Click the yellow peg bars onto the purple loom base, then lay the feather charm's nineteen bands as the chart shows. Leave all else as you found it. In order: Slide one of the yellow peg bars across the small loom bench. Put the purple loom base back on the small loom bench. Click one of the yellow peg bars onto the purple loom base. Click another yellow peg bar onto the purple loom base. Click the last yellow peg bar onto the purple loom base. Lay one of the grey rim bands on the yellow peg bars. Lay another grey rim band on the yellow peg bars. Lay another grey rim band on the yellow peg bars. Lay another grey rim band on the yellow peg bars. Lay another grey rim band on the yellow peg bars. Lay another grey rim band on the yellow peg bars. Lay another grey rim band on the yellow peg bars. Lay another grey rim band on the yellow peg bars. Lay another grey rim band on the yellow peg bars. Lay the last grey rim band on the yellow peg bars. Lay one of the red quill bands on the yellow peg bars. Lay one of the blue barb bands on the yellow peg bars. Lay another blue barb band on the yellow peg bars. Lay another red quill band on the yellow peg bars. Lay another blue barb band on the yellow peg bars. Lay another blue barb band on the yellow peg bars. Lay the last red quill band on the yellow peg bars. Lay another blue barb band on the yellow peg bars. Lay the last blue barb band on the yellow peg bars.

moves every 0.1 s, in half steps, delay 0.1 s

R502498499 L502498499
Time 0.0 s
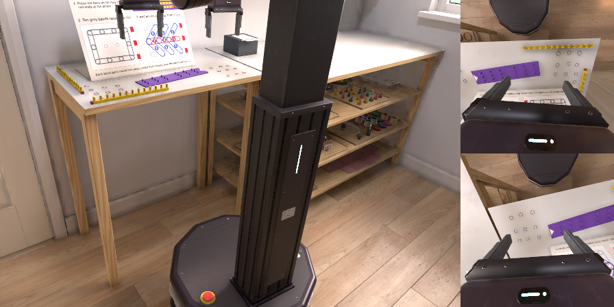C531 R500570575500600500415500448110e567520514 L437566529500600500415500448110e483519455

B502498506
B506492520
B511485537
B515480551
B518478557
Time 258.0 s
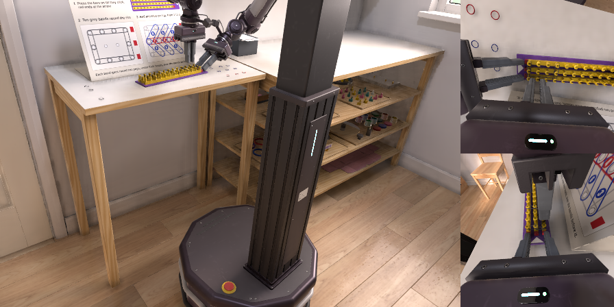C531 R479603580442557442429499571027e549513576 L470595576499600501428500430010e461510496

L433502445515518512500
L416502432518524515500
L406502424519528516500
L409500425520528518500e412476388
L410500426520528518500
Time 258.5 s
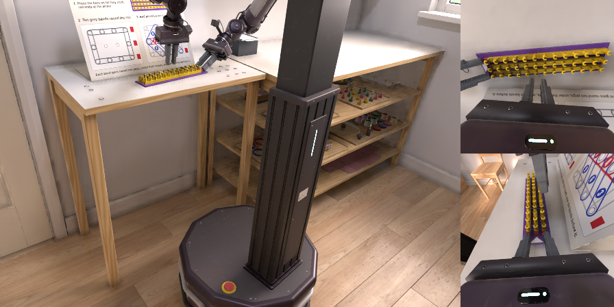C531 R479603580442557442429499571027e549513576 L449595560488598518415499447013e441511468

L410500426520528518500
L410500426520528518500
L411498428520528518500
L411498428520528518500
L413498427520526518500
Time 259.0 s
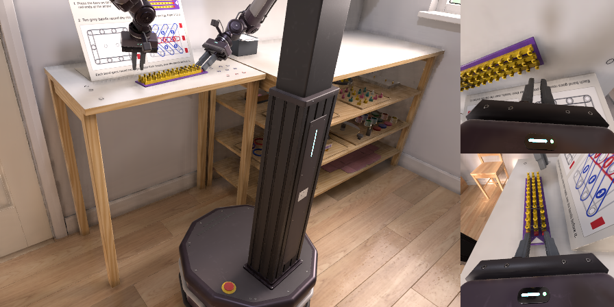C531 R479603580442558442429499571027e549513576 L424595540480589541405492471013e427497440

L411498428520526518500
L411498428520528518500e491454447
L417500431519526516500
L428502441518522515496
L453518458514516510500
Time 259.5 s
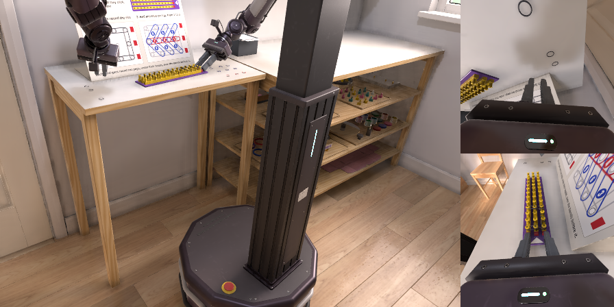C531 R479603580442558442429499571027e549513576 L399595520479576562402480492013e425486426

L476530480506508506500
L494530494
L500520500501500502500
hold
L503502501
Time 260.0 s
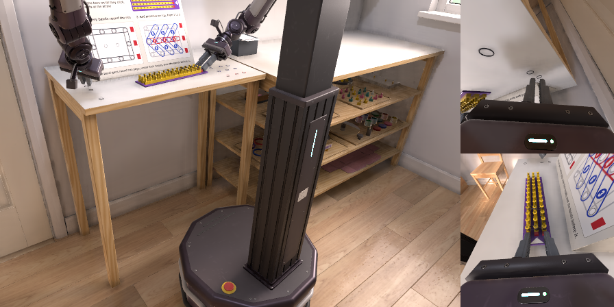C531 R479603580442558442429499571027e549513576 L394601515480572567403476497008e427490428

L501500502
hold
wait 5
L504504502
L506510501
L504510500
